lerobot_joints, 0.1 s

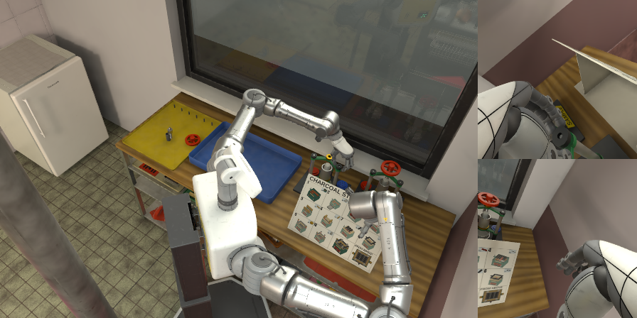R joints 81 66 -40 116 -104 101 -117, 532 -177 1255, 0 0 -100, 100 0 0, 104, tips 9 -10 133, 25 112 135, 6 113 135, -11 113 131. L joints 66 74 -65 105 98 -50 -13, 658 290 1037, -1 1 -100, -57 82 2, 31, tips 15 -27 134, 26 -75 135, 7 -74 135, -11 -44 71. Torso joints 773. Base. Camera -106 -751 2407, 17 65 -74, 96 -27 -1
{"right_j1.pos": 81.4, "right_j2.pos": 65.6, "right_j3.pos": -39.5, "right_j4.pos": 116.3, "right_j5.pos": -103.6, "right_j6.pos": 101.4, "right_j7.pos": -116.9, "right_grip.pos": 100, "right_thumb_x.pos": 8.8, "right_thumb_y.pos": -10.0, "right_thumb_z.pos": 133.1, "right_index_x.pos": 24.9, "right_index_y.pos": 112.3, "right_index_z.pos": 134.9, "right_middle_x.pos": 6.5, "right_middle_y.pos": 112.7, "right_middle_z.pos": 135.3, "right_ring_x.pos": -11.3, "right_ring_y.pos": 113.1, "right_ring_z.pos": 131.3, "left_j1.pos": 65.6, "left_j2.pos": 73.8, "left_j3.pos": -65.1, "left_j4.pos": 105.4, "left_j5.pos": 98.0, "left_j6.pos": -49.8, "left_j7.pos": -12.8, "left_grip.pos": 30, "left_thumb_x.pos": 14.7, "left_thumb_y.pos": -27.0, "left_thumb_z.pos": 133.9, "left_index_x.pos": 25.7, "left_index_y.pos": -75.0, "left_index_z.pos": 135.5, "left_middle_x.pos": 6.9, "left_middle_y.pos": -74.1, "left_middle_z.pos": 134.9, "left_ring_x.pos": -10.7, "left_ring_y.pos": -43.8, "left_ring_z.pos": 70.5, "t1.pos": 773.4, "forward.pos": 0.0, "left.pos": 0.0, "turn_left.pos": 0.0}

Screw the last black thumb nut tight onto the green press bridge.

{"right_j1.pos": 81.3, "right_j2.pos": 65.5, "right_j3.pos": -39.6, "right_j4.pos": 116.4, "right_j5.pos": -103.8, "right_j6.pos": 101.3, "right_j7.pos": -116.8, "right_grip.pos": 100, "right_thumb_x.pos": 8.8, "right_thumb_y.pos": -9.9, "right_thumb_z.pos": 133.1, "right_index_x.pos": 24.9, "right_index_y.pos": 112.2, "right_index_z.pos": 134.9, "right_middle_x.pos": 6.5, "right_middle_y.pos": 112.7, "right_middle_z.pos": 135.4, "right_ring_x.pos": -11.4, "right_ring_y.pos": 113.0, "right_ring_z.pos": 131.4, "left_j1.pos": 61.6, "left_j2.pos": 75.4, "left_j3.pos": -65.6, "left_j4.pos": 114.4, "left_j5.pos": 71.1, "left_j6.pos": -48.1, "left_j7.pos": 27.6, "left_grip.pos": 30, "left_thumb_x.pos": 15.0, "left_thumb_y.pos": -27.1, "left_thumb_z.pos": 134.0, "left_index_x.pos": 25.3, "left_index_y.pos": -74.8, "left_index_z.pos": 135.5, "left_middle_x.pos": 6.9, "left_middle_y.pos": -74.4, "left_middle_z.pos": 134.8, "left_ring_x.pos": -10.7, "left_ring_y.pos": -43.9, "left_ring_z.pos": 71.2, "t1.pos": 774.6, "forward.pos": -0.1, "left.pos": 0.0, "turn_left.pos": 0.0}
